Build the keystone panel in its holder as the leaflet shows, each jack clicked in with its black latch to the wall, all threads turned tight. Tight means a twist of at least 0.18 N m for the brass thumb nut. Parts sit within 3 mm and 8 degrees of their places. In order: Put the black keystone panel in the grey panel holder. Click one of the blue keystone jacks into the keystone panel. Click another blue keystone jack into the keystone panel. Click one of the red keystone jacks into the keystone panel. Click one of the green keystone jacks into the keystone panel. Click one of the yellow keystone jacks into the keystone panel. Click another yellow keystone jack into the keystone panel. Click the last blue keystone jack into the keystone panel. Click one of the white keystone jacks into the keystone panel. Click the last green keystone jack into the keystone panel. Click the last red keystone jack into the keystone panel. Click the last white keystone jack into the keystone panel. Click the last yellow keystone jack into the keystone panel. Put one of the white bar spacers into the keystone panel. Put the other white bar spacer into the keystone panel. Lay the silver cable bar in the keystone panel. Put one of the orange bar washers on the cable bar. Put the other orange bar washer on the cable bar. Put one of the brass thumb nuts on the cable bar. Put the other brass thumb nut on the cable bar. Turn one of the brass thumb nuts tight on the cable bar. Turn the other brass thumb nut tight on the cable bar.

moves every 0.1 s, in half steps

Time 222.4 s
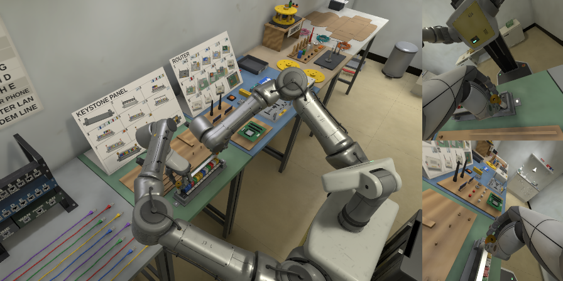C545 R518728459500600501573500568015t516535633i526565634m506565634r489547560e578640457 L481728414501600501406500534016t516467633i526434635m506436634r489453560e473671341

Rt499530488i497486495m500490496 Lt500468487i497516494m500510496
Rt499519494i498491497m500494498 Lt500480493i498510496m500506497
R503496500499498499500t500503499i500498499m500499499e493498493 L500498494499498501500t500497499i501502499m500501499
R503496500499496499500t500500499i500501500m500500499e494490487 L500498494499496501500t500501500i501500500m500499500
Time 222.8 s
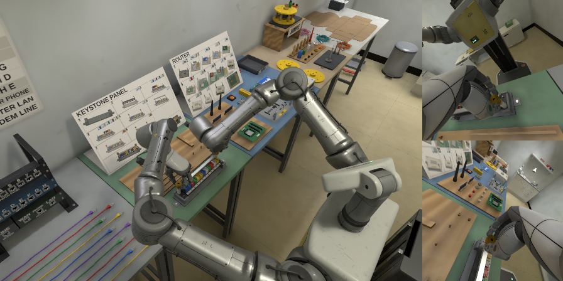C545 R518728460500600501573500569016t516533634i526565635m506566634r489547560e578639456 L481728414501600501406500534017t516468634i525434635m506436634r489453560e473671341

R501496499500496500500t500500499m500501500e495490486 L499498496499494501500i500499500
R503498497500490500500i500501500m500501500e496492490 L499498496497488503500t500499500i500498500m500499500
R503498497499476499500t500501500i500501500m500501500e504494499 L500500497497474503500t500500499m500499500
R501498499499452499500t500498500i500504500m500504500 L501500499500452503500t500502499i500496500m500496499
